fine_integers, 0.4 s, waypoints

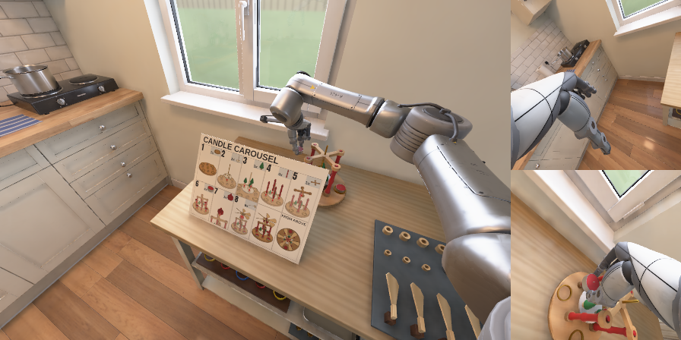R 735 -283 947, -13 -18 -98, 77 -64 1, 20, tips 14 26 134, 16 74 135, 7 49 68, -11 47 60. L 455 482 1227, 0 -1 -100, -97 -26 0, 104, tips 9 10 133, 25 -112 135, 6 -113 135, -11 -113 131. Base. Camera 138 -12 1387, 74 -12 -66, -16 -99 0
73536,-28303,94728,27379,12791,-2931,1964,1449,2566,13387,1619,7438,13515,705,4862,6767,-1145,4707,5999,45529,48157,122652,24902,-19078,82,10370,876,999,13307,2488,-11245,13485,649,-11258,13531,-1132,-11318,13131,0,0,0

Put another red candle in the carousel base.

73335,-28499,87356,27377,12794,-2893,418,1150,3467,13186,1727,6578,13331,708,4782,6782,-1148,4714,6002,45493,48154,122666,24898,-19077,84,10370,876,999,13307,2488,-11245,13485,649,-11258,13531,-1132,-11318,13131,-3,4,2
